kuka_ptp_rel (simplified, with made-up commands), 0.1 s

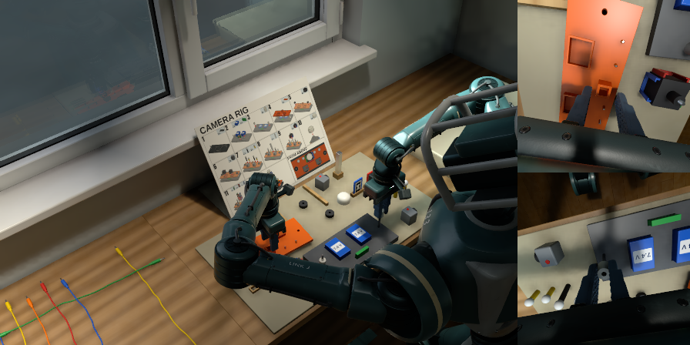R joints 101 35 -107 119 -87 76 -99, 372 -107 92, 0 0 -100, 0 100 0, 16. L joints 96 40 -106 93 96 -75 134, 497 187 73, 0 -5 -100, -99 12 -1, 36. Torso joints 300. Base. Camera -318 773 1188, 62 -43 -65, -61 -79 -5

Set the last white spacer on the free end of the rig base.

R: PTP_REL {A1 -0.23, A2 -0.03, A3 -0.14, A4 -0.01, A5 -0.30, A6 -0.16, A7 0.07}
R: GRIP(9.2)
